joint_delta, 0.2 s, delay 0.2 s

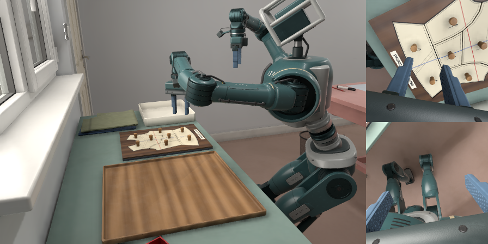R joints 145 49 -98 117 -42 103 -108, 281 -178 294, 0 0 -100, 0 -100 0, 110. L joints 100 31 -83 94 -82 101 -32, 469 119 142, 1 0 -100, 100 -10 1, 42. Torso joints 244. Base. Camera 90 1295 495, 29 -91 -31, -96 -29 -5

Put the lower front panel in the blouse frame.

R500500500500500500500500 L569554483602580501557500 B500500500
